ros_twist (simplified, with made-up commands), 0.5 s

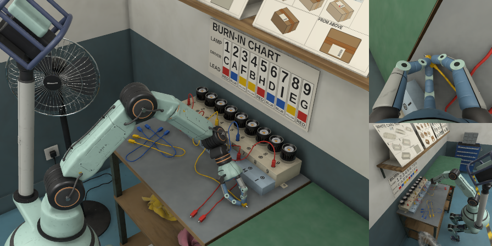R 502 -299 16, 1 -67 -74, -3 74 -67, 5, tips 0 -7 145, 12 3 146, -12 3 145. Base. Camera -354 -1086 1161, 49 65 -57, 80 -60 0

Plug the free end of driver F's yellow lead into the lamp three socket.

twist: {linear: {x: -0.061, y: 0.074, z: 0.072}, angular: {x: 0.21, y: -0.15, z: -0.16}}
gripper: {position: 0.008}
thumb: {thumb_x: 0.000, thumb_y: -0.003, thumb_z: 0.002}
index: {index_x: -0.001, index_y: 0.002, index_z: 0.000}
middle: {middle_x: 0.002, middle_y: 0.001, middle_z: -0.001}
cmd_vel: {linear: {x: 0.000, y: 0.000}, angular: {z: 0.000}}
